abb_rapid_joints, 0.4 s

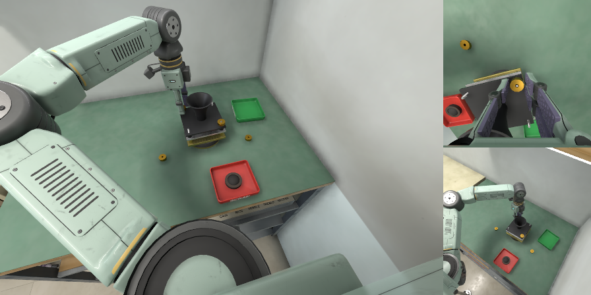R joints -47 110 87 93 69 91 -124, 749 -18 117, -1 -2 -100, 98 -22 -1, 31. Torso joints 597. Base. Head -15 52. Camera 229 -20 519, 60 -16 -79, -26 -96 0
MoveAbsJ [-47.4,110.1,87.3,93.1,68.5,91.2,-123.9], vmax, fine, tool0;
g_MoveTo 30.8;
Set_torso [596.8];
Set_base [0.0,0.0,0.0];
Set_head [-15.2,51.9];

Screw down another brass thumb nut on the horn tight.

MoveAbsJ [-47.6,113.0,89.8,94.0,66.8,88.5,-153.0], vmax, fine, tool0;
g_MoveTo 14.8;
Set_torso [597.7];
Set_base [-0.1,0.0,0.0];
